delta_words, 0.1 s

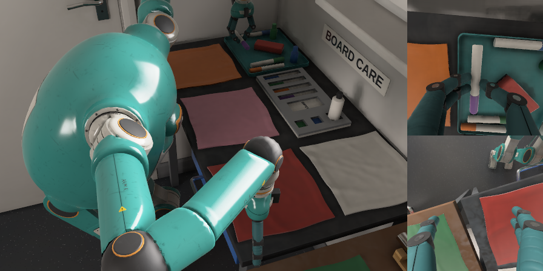R 100 752 505, -1 100 0, -6 0 100, 126, tips 0 -75 146, 12 74 147, -12 74 147. L 136 767 1385, 0 100 -1, 95 0 32, 13, tips 0 16 145, 12 -14 146, -12 -14 146. Base. Camera 1622, -1 68 73, 100 1 0

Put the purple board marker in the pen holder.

R right 0 L right 8 up 10 near 15 cw 5 close 12t500487495i500509497m500508497 B500500500
